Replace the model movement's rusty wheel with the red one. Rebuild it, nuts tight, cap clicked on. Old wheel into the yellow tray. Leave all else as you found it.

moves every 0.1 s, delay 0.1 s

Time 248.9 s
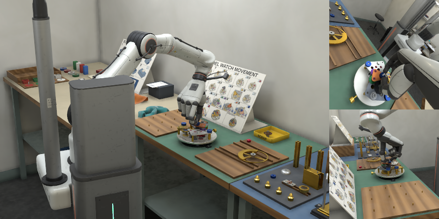C520 R534697754500600500451500413003t521549654i527585656m509562595r486559585l469557577e477599716

hold
Rt508516492i502484493
Rt503507497i500493497
Rt500499500i500501500m500500501r500499501l500500501
hold
Rt500497500i500502500
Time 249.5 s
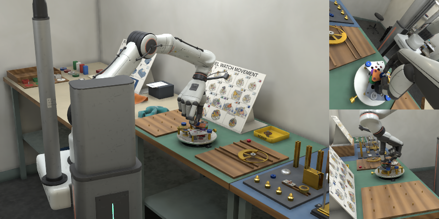C520 R535697754500600500451500413004t521549654i527586656m509562595r486559585l469557576e477599716

Rt500497500i500502500
Rt500495500i500504500
Rt502494500i499507501m500500504r500500503l500499502
R499500499i498506501m500499507r500499506l500498505
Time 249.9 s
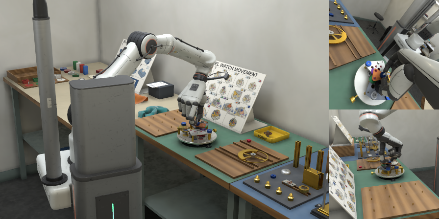C520 R535697754500600500451500413011t521544654i526591656m509562596r486559585l469557577e477599716

Rt502497501i498502501m500500508r500499507l501499506
Rt502499500r500498504l501499505
Rm500500503r499500503
Rt501500500l500500502
